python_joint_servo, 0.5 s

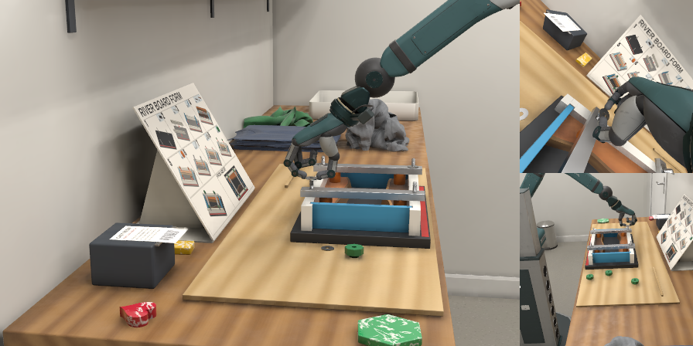R joints 90 26 102 12 1, 78 -608 112, 1 -4 -100, -1 -100 4, 10, tips 18 27 107, 18 60 108, 7 44 65. Torso joints 595. Base. Camera 1499 -443 462, -96 -18 -23, -18 98 -1
arm.servo_j([1.568, 0.462, 1.777, 0.218, 0.018])
arm.gripper.move(0.010)
arm.move_thumb(0.018, 0.027, 0.107)
arm.move_index(0.018, 0.060, 0.108)
arm.move_middle(0.007, 0.044, 0.065)
torso.move(0.595)
base.move(0.000, 0.000, 0.000)

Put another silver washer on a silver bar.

arm.servo_j([1.568, 0.465, 1.785, 0.200, 0.020])
arm.gripper.move(0.000)
arm.move_thumb(0.018, 0.029, 0.106)
arm.move_index(0.019, 0.056, 0.106)
arm.move_middle(0.006, 0.044, 0.065)
base.move(0.000, 0.000, 0.001)
